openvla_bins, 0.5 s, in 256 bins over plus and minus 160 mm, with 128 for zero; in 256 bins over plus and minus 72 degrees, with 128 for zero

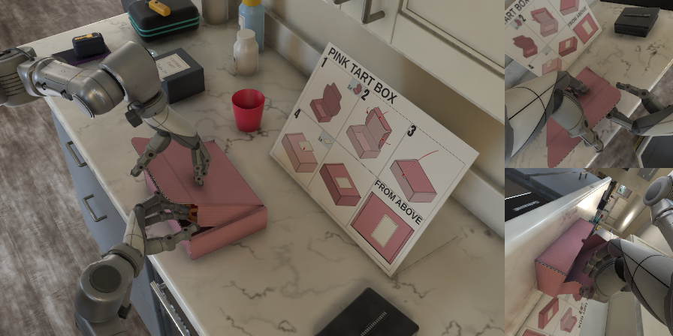R -127 99 1123, 85 -22 48, -50 -62 61, 26, tips 15 26 134, 25 69 135, 7 68 135, -11 80 131. L -161 14 1126, -29 80 53, -92 -8 -38, 104, tips 9 10 133, 25 -113 135, 6 -113 135, -12 -113 131. Base. Camera 976, 0 -70 -71

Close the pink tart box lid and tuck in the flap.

151 142 98 121 118 139 51 128 132 128 128 128 128 128 128 128 128 125 128 128 128 128 128 128 128 255 128 128 128 128 128 128 128 128 128 128 128 128 128 128 128
